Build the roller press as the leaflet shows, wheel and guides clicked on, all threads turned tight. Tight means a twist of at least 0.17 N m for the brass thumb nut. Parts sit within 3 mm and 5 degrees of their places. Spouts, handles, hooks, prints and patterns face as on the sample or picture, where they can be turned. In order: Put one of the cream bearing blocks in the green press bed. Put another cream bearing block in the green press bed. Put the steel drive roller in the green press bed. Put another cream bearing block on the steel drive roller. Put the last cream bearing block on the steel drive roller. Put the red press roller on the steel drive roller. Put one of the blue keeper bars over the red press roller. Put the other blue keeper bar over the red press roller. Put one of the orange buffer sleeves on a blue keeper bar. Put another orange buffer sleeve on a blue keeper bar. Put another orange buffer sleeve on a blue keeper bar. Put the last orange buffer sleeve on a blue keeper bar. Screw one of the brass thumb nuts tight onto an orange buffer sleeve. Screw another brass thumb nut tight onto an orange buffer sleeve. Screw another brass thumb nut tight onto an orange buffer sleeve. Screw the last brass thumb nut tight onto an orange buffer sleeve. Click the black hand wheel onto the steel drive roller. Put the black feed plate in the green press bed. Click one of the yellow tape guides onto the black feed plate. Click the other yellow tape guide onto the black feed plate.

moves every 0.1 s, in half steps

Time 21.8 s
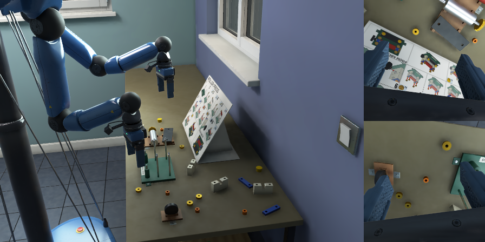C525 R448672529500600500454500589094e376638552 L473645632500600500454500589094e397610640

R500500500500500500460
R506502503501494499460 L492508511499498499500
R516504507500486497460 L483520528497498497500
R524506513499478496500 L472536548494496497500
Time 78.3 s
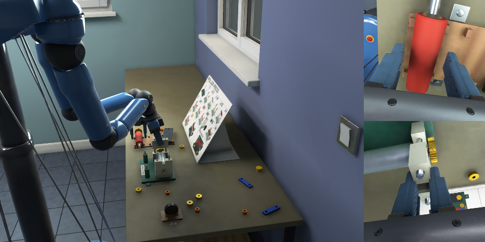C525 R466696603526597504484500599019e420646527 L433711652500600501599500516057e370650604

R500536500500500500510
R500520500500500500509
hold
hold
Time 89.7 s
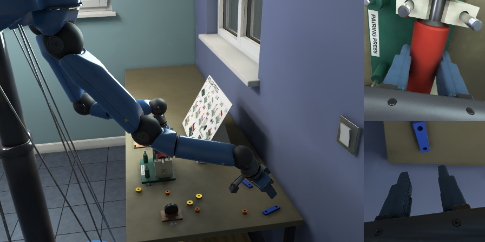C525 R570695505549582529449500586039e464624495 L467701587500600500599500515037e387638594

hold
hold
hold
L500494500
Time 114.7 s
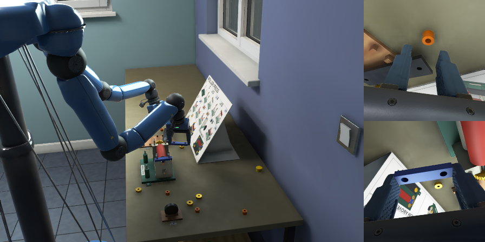C525 R486687593503595530401500511074e430653521 L463710685528594480559499580036e395640637

R408470550504466501500
R411472547506468500500
R417478542506470500500
R442496530504478501500
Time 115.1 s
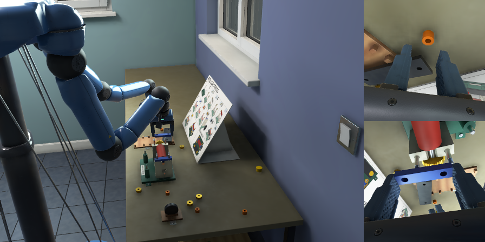C525 R467682603496594533401500488074e426654522 L463711685528594480559499580036e395640637

R470514516503488500500
R489514506
hold
hold
hold
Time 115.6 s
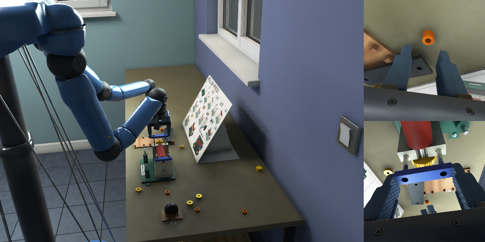C525 R465684604495594534401500484074e424654522 L463710685528594480559499580036e395640637

hold
R500504497501498501500
R500508497
R500508497
R499508499
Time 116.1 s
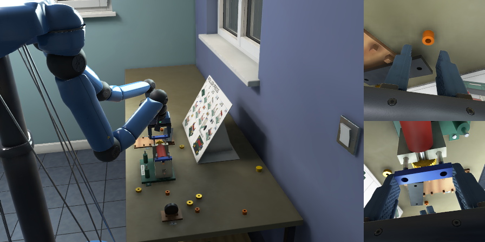C525 R465686604494594534401500484074e424654521 L463710685528594480559499580036e395640637

R500510500
R500512500
R500508500
R499506499
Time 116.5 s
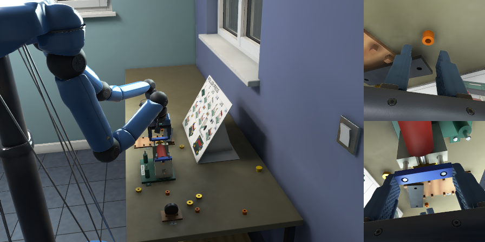C525 R465688604494594534401500484074e424655521 L463711685528594480559499580036e395640637

R496504499
R497502497
R500502497
R503502497
